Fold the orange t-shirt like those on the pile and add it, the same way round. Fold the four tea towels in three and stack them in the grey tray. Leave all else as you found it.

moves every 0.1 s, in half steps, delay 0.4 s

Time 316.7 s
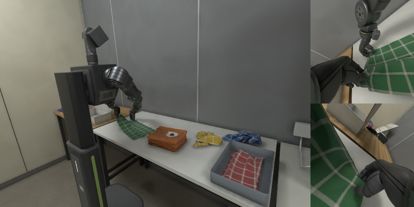C515 R434633610500600500436500577018t513523605i518553606m503553605r490551603l477555592e457554529 L406609581499600500457500410000t514458604i517452607m503463605r489462602l477460591e357520605

Rt500505500i500493500m500495500r500494500l500495500
Rt500505500i500493499m500495500l500495500
Rt500506500i500493498m500495500r500496500l500495500
Rt500507500m500495500l500495500
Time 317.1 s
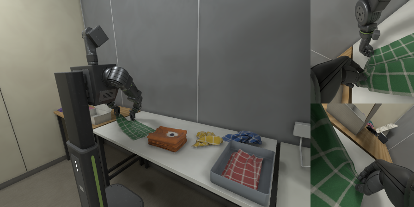C515 R434633610500600500436500577006t513528605i518546606m503547605r490544602l477549592e457554529 L406609581499600500457500410000t514458604i517452607m503463605r489462602l477460591e357520605

Ri499497499l500496500
Rt501516494i498491496m501495497
Rt503528488i497485493m501492496
Rt505535481i497481490m501490494
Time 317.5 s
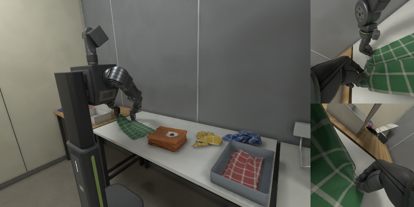C515 R434633610500600500436500577000t513530606i519542605m503543606r490539602l476543592e457554529 L406609581499600500457500410000t514458604i517452607m503463605r489462602l477460591e357520605

R501500493t505534482
R502500490
R504500489
R506500489
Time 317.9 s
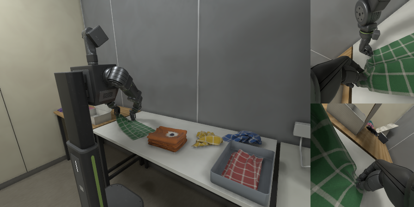C515 R434633610500600500436500577000t512532606i519541605m504542606r490538602l476540592e457554529 L406609581499600500457500410000t514458604i517452607m503463605r489462602l477460591e357520605

R506500489
R506500489
R506500489
R504500489
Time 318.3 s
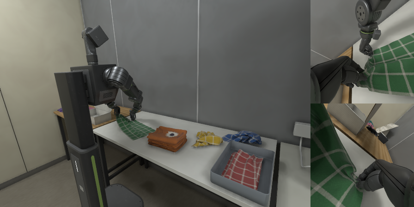C515 R434633610500600500436500577000t512533605i519541605m505542606r490538602l477540592e459554528 L406609581499600500457500410000t514458604i517452607m503463605r489462602l477460591e357520605

R506500489
R506500489
R506500489
hold
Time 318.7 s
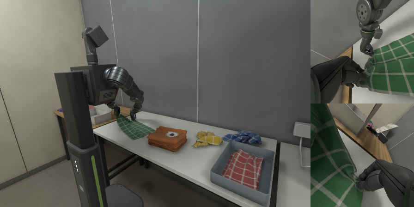C515 R435633609500600500436500577000t512533605i519541605m505542606r490538602l477540592e462555527 L406609581499600500457500410000t514458604i517452607m503463605r489462602l477460591e357520605

R505500491
R505500491
hold
R503500492
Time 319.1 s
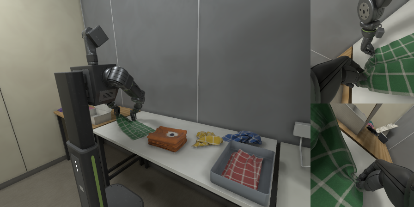C515 R436633608500600500436500577000t512533605i519541605m505542606r490538602l477540592e464555526 L406609581499600500457500410000t514458604i517452607m503463605r489462602l477460591e357520605

hold
hold
hold
R502494495500502500500 L501496497e491502500
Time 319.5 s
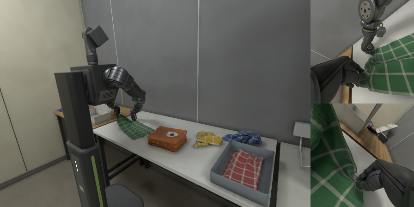C515 R437633607500600500436500577000t512533605i519541605m505542606r490538602l477540592e466555526 L406609581499600500457500410000t514458604i517452607m503463605r489462602l477460591e357520605

R501486493500504500500 L502492499e482502499
R503476492500506500500 L502490499e477506497
R503468492500506500500e535492491 L501488497e477504497
R507462490500506500500e538494487 L501484497e477504497
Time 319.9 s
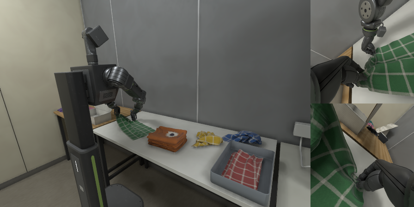C515 R437633607500600500436500577000t512533605i519541605m505542606r490538602l477540592e467555526 L406609581499600500457500410000t514458604i517452607m503463605r489462602l477460591e357520605

R506460489501506502500e537498486 L501482497e476502495
R509458490501506502500e538492487 L502482499e476502495
R507458490500506500500e535488491 L502484499e477502497
R508458492500506500500 L503484501
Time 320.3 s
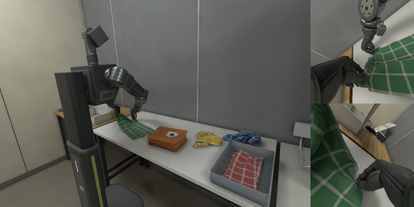C515 R437629606501600500439501579000t512533605i519541605m505542606r490538602l477540592e473553524 L406607581499600500457499410000t514458604i517452607m503463605r489462602l477460591e353521605

R506462493500506500500 L502484499
R506468493500506500500 L502486499
R504476494500506500500 L502488499
R502484495
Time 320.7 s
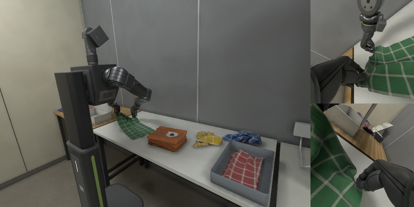C515 R439622605500600500441500581000t512533605i519541605m505542606r490538602l477540592e479552523 L407605582499600500457500410000t514458604i517452607m503463605r489462602l477460591e350521604

hold
hold
hold
R500498496
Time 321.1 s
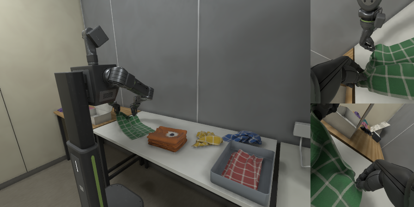C515 R439618605500600500444500583000t512533605i519541605m505542606r490538602l477540592e482550522 L407603582499600500457500410000t514458604i517452607m503463605r489462602l477460591e349521604

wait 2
R506490495500506500500 L503494501499502498500
R515480493500512500500 L505488506497504499500
R523468492500516500500 L508480514496504500500e470484496
R528462490500518500500 L510476517496504500500e462488493
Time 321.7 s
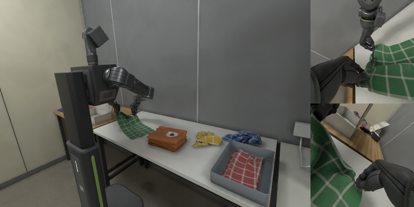C515 R439618604500600500444500583000t512533605i519541605m505542606r490538602l477540592e483550522 L407603582499600500457500410000t514458604i517452607m503463605r489462602l477460591e349520604

R535456489500518500500 L512472523496506500500e456492489
R538452487500520500500 L511470526495506498500e452492486
R543446488500518500500 L513466529495506498500e456494485
R544444485500518500500 L514464531495506498500e459492486
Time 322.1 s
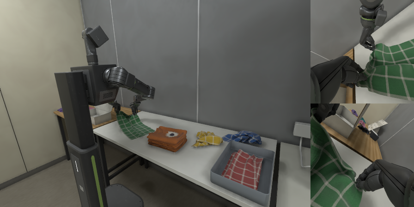C515 R441616604500600500448500586000t512533605i519541605m505542606r490538602l477540592e485549521 L407601583500600498456499410000t514458604i517452607m503463605r489462602l477460591e347519604

R546440486500518500500 L516462530496506500500e466492489
R547438483501520502500 L518460531496506500500e474486492
R547436483500520500500e528480485 L518458531496504500500e484478494
R546436481500518500500e538468477 L518456531495504498500
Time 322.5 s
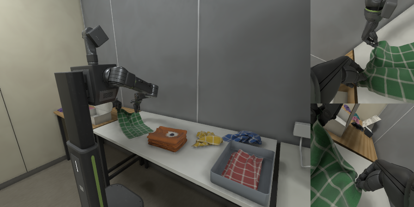C515 R448607603500600500459500591000t512533605i519542605m505542606r490538602l477540592e493544517 L409596588500600495453496412000t514458604i517452607m503463605r489462602l477460591e338517601

R544436480500518500500e536468477 L517456529495506498500
R541436479500518500500e536464477 L517456529495506498500
R536438477500518500500e531470477 L518454527496506500500
R534438478500518500500e528470479 L519454522496506500500
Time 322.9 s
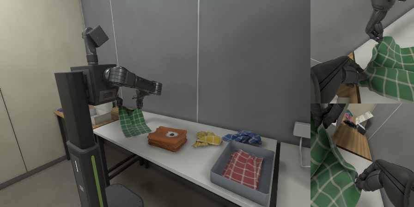C515 R456597601500600500469500595000t513533605i519542605m505542606r490538602l477540592e499540513 L412590594500600492451493413000t514458604i517452607m503463605r489462602l477460591e334514600

R531440475501520502500e527472477 L520454520498504501500
R529440476503522501500 L519452518502504499500
R525440473503522501500 L520448515504504500500
R524440474503522501500 L519446513504504500500
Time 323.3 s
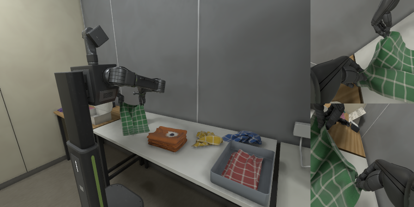C515 R461589598500600500477500597000t513533605i519542605m505542606r490538602l477540592e504535511 L415584598500599489448491415000t514458604i517452607m503463605r489462602l477460591e333512599

R524438474503522501500 L521444513506504499500
R523438472501522502500 L523442512506502499500
R523438472501522502500 L523440512506502499500e519468503
R523436472501520502500 L525438511506504499500
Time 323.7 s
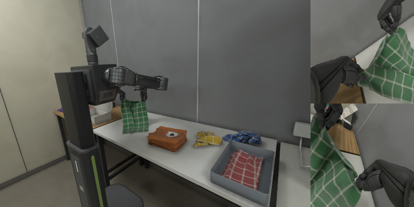C515 R467578594500600501490499600000t513533605i519542605m505542606r490538602l477540592e509530506 L418576602500599489446491416000t514458604i517452607m503463605r489462602l477460591e333508599

R521438473503520501500 L524438509506504499500
R521436473503522501500e515466485 L523436507506504499500e520460500
R517438475503522501500e513464485 L523436507507504501500e518462501
R517436475503522501500e513454485 L522436505
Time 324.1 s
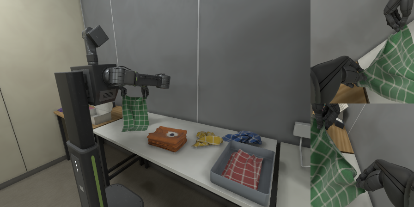C515 R470568591499600502503498600000t513533605i519542605m505542606r490538602l477540592e512526502 L421567604500600492445494417000t514458604i517452607m503463605r489462602l477460591e335503600

R515438476503522501500e510444489 L522436505504504500500
R515438476503522501500e510436489 L519436504504504500500
R514440476503522501500e506430489 L519438504506504499500
R512440477501522502500e502428490 L517440503506504499500
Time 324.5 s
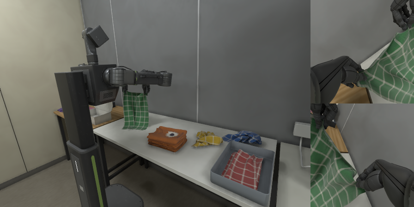C515 R474558587499600504515496599000t513533605i519542605m505542606r490538602l477540592e515521500 L425557606500600496443496418000t514458604i517452607m503463605r489462602l477460591e338498600

R510440478501520502500e500426489 L517442503506504499500
R509440481503518501500e497428488 L516440502505504498500
R506438480502518499500e494426487 L515438500504504498500
R505436478502518499500e492426486 L513436501503504497500
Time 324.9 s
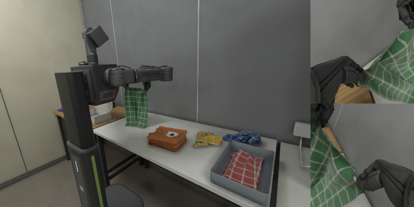C515 R476550584499600506525495597000t513533605i519542605m505542606r490538602l477540592e516513498 L428548607500600498441498419000t514458604i517452607m503463605r489462602l477460591e339494599

R503434477502518499500e489424485 L513436501503506497500e507468490
R503434477502518499500e486426482 L513436501503506497500e508460488
R501436478500518500500e483426481 L515436500504506498500e510462489
R500436476500518500500e480428480 L514436498504506498500e510468489
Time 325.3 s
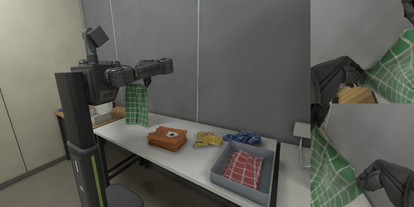C515 R478540581499600507535494593000t513533605i519542606m505542606r490538602l477540592e516501495 L431538609500600501440501420000t514458604i517452607m503463605r489462602l477460591e341490599

R500438476500518500500e478428479 L514436498503506497500e509474491
R498438477502518499500e475430478 L513438499503506497500e508470488
R497442479502518499500e473432479 L511442500503506497500e507464486
R497446479502518499500e470436481 L510446498504506498500e507468486
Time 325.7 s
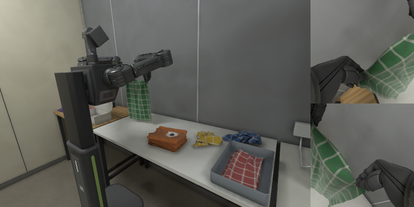C515 R478530578500600508545493589000t513533605i519542606m505542606r490538602l477540592e514489493 L433528609502600502437503422000t514458604i517452607m503463605r489462602l477460591e342485597

R498452481503518501500e468438482 L510450498503506497500e506476489
R499456483503518501500e468442482 L508456499503506497500
R500462485502518499500e469450485 L507464497505506496500
R499470487502518499500e472460491 L505470498
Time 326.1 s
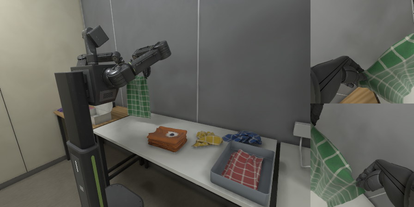C515 R478521575501600508553493584000t513533605i519542606m505542606r490538602l477540592e511478489 L436519609503600504435505424000t514458604i517452607m503463605r489462602l477460591e343480595

R499480492t503532483e481474496 L503480497
L501488497502502499500
hold
hold
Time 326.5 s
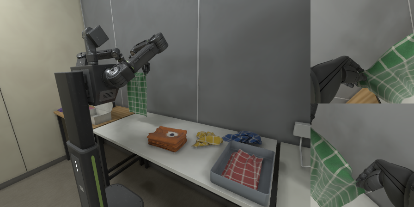C515 R478513572501600510561492578000t513534605i519542606m505542606r490538602l477540592e506468486 L437511610505600505433507426000t514458604i517452607m503463605r489462602l477460591e343476593

hold
hold
hold
hold
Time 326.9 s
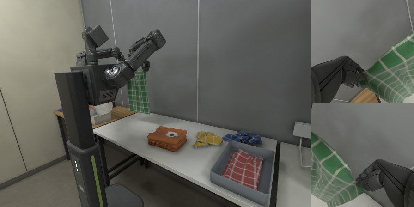C515 R478511572502599510566491575000t514534605i519542606m505542606r490538602l477540592e503465485 L438509610506600506432509428000t514458604i517452607m503463605r489462602l477460591e343476593

hold
R499500498
hold
hold
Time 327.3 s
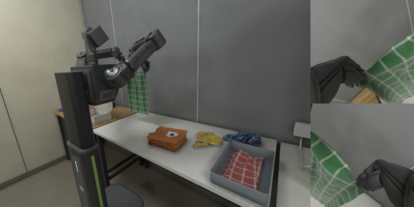C515 R478511572502599510566491575000t514534605i519542606m505542606r490538602l477540592e503464485 L438509610506600506432509428000t514458604i517452607m503463605r489462602l477460591e343476593

hold
hold
hold
hold
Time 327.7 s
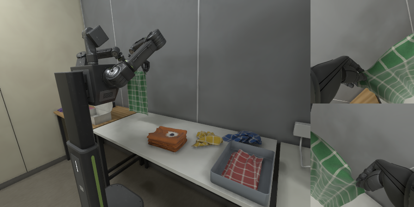C515 R478511572502599510566491575000t514534605i519542606m505542606r490538602l477540592e503465485 L438509610506600506432509428000t514458604i517452607m503463605r489462602l477460591e343476593

hold
hold
hold
hold
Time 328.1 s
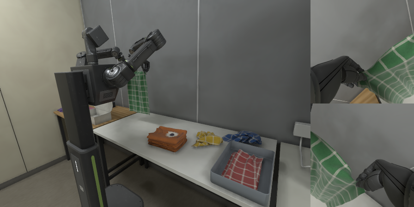C515 R478511572502599510566491575000t514534605i519542606m505542606r490538602l477540592e503465485 L438509610506600506432509428000t514458604i517452607m503463605r489462602l477460591e343476593

hold
hold
hold
hold
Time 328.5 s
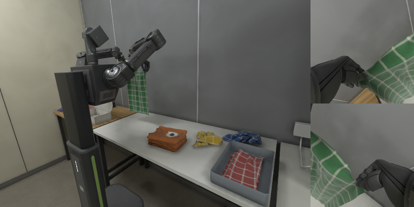C515 R478511572502599510566491575000t514534605i519542606m505542606r490538602l477540592e503465485 L438509610506600506432509428000t514458604i517452607m503463605r489462602l477460591e343476593

B501498494
B502494484
B503490471
B504486459
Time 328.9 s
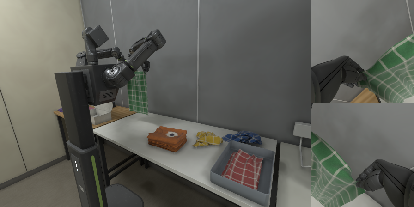C515 R478511572502599510566491575000t514534605i519542606m505542606r490538602l477540592e503465485 L438509610506600506432509428000t514458604i517452607m503463605r489462602l477460591e343476593

B505482447
B506478438
B507476430
B508474425
